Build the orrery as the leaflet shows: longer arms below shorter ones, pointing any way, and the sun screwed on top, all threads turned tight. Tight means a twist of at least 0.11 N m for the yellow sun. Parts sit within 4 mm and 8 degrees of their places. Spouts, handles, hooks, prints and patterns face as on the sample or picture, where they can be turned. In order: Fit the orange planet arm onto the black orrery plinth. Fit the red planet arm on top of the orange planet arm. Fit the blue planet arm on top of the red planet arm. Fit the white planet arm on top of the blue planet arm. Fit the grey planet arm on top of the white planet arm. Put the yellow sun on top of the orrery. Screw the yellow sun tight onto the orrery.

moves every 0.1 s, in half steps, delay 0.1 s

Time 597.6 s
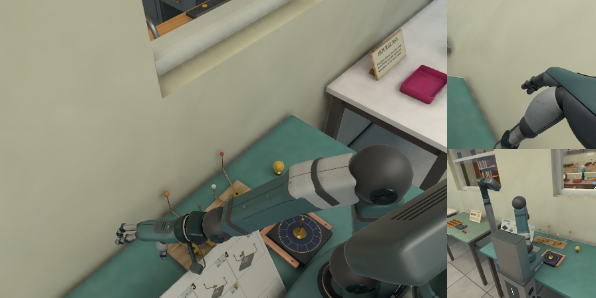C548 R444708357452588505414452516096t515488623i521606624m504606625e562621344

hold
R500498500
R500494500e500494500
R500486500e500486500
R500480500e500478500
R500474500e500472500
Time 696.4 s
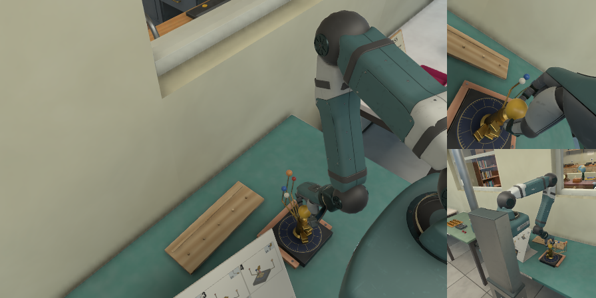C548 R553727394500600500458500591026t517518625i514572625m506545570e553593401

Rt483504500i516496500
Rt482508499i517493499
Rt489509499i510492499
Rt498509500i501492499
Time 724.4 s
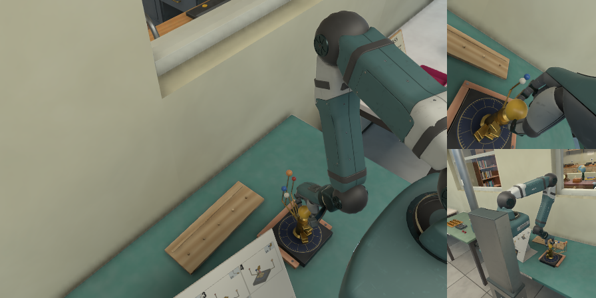C548 R552727394500600500458500591020t511522624i516569625m507544571e553593401

Rt505496500i498505500
Rt500497500i501503500
Rt491499500i508501500
Rt483503500i516496500
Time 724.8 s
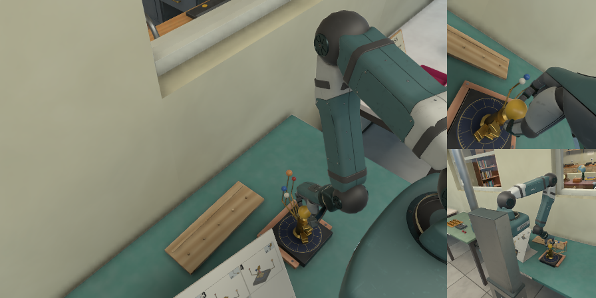C548 R553727394500600500458500591026t516518625i514574626m507544571e553593401

Rt481507500i518493500
Rt488509499i512492499
Rt498510500i503491499
Rt506512500i496489498
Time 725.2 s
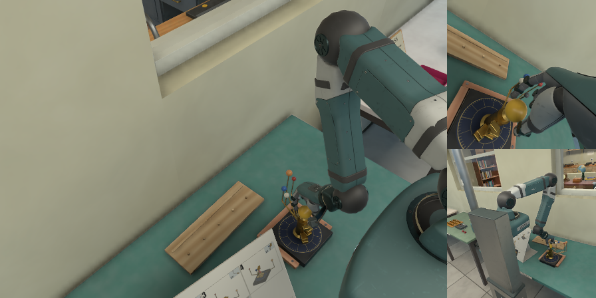C548 R553727394500600500458500591018t496523625i534568625m507544571e553593401

Rt508511500i493489498
Rt509507500i494492498
Rt509506500i494492498
Rt510505499i493493497
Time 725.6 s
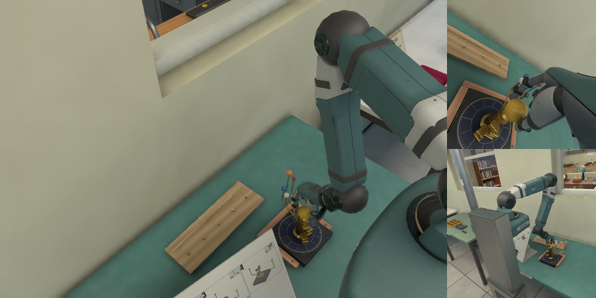C548 R553727394500600500458500591010t498529625i532564625m507544571e553593401

Rt512505499i492494497
Rt515505499i491494497
Rt517505499i491494498
Rt518506499i491493498
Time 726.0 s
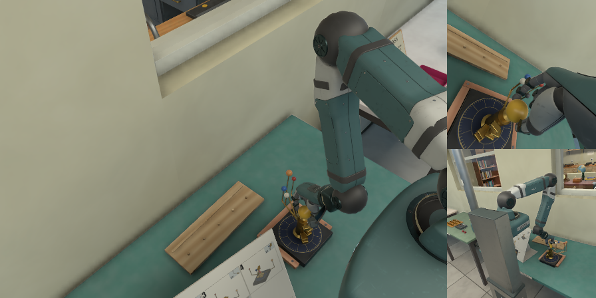C548 R552727394500600500457500591013t499527623i527566625m507544571e553593401

Rt517507499i492492498
Rt517508499
Rt514496501i496503500
Rt514493501i498506500
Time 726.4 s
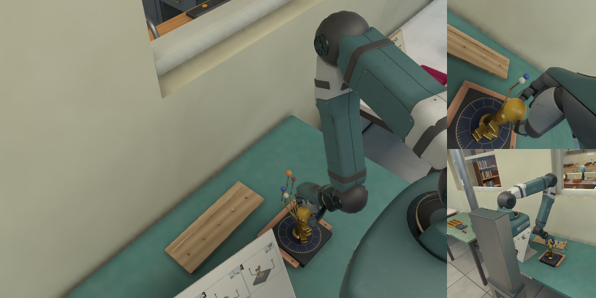C548 R552727394500600500457500590016t505525623i515568625m507544571e553593401

Rt510493501i499506500
Rt497497500i505503500
Rt486501500i513499500
Rt481506500i518494500
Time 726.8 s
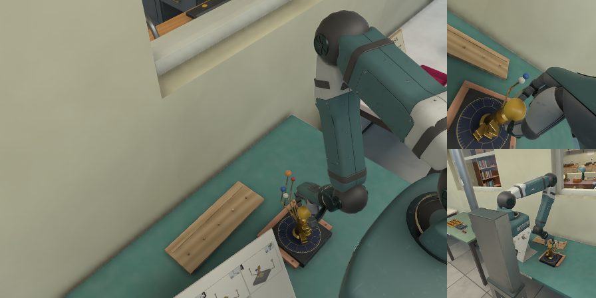C548 R553727394500600500458500591027t513517624i517574625m507544571e553593401

Rt484508500i515492500
Rt494510500i507491499
Rt503511500i498490499
Rt508512500i494488498
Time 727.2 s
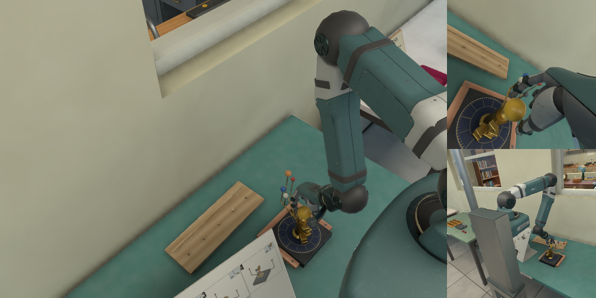C548 R553727394500600500458500591016t495525624i534566625m507544571e553593401

Rt509507500i493490498
hold
Rt510504499i493492497
Rt511504499i492493497
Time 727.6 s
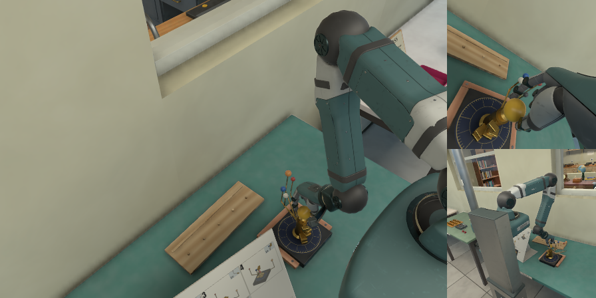C548 R552727394500600500458500591010t499530624i532564626m507544571e553593401

Rt513504499i491493497
Rt515504499i490493497
Rt517505499i491492497
Rt517506499i492491497
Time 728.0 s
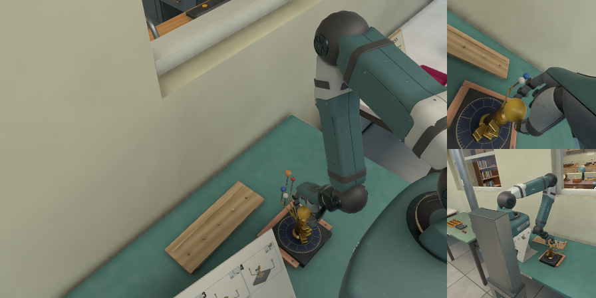C548 R552727394500600500458500591014t501527623i523568625m507544571e553593401

Rt517506500i495491498
Rt514506500i497492498
Rt514500501i499497499
Rt514493501i499504500
